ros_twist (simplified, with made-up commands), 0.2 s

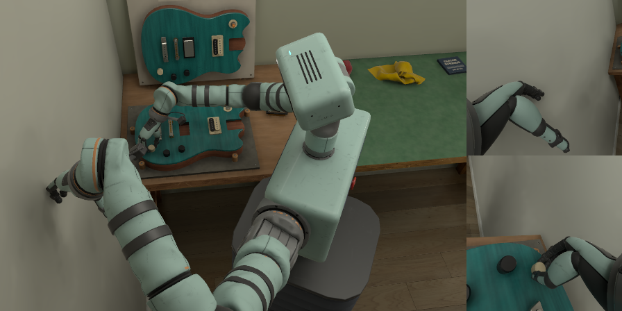R 567 -172 60, 0 -1 -100, 49 87 -1, 14, tips 14 25 104, 17 52 106, 3 51 105. L 347 344 544, 0 0 -100, -100 0 0, 81, tips 13 10 103, 18 -89 104, 4 -90 105. Base. Camera -67 665 1223, 24 -60 -76, -92 -39 2

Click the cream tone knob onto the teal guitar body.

right_twist: {linear: {x: -0.001, y: 0.000, z: -0.024}, angular: {x: 0.00, y: 0.00, z: 0.00}}
right_gripper: {position: 0.000}
right_thumb: {thumb_x: 0.001, thumb_y: 0.009, thumb_z: -0.008}
right_index: {index_x: -0.001, index_y: -0.009, index_z: -0.005}
right_middle: {middle_x: 0.001, middle_y: -0.006, middle_z: -0.002}
left_twist: {linear: {x: 0.000, y: 0.000, z: 0.000}, angular: {x: 0.00, y: 0.00, z: 0.00}}
left_gripper: {position: 0.081}
left_thumb: {thumb_x: 0.000, thumb_y: 0.000, thumb_z: 0.000}
left_index: {index_x: 0.000, index_y: 0.000, index_z: 0.000}
left_middle: {middle_x: 0.000, middle_y: 0.000, middle_z: 0.000}
cmd_vel: {linear: {x: 0.000, y: 0.000}, angular: {z: 0.00}}
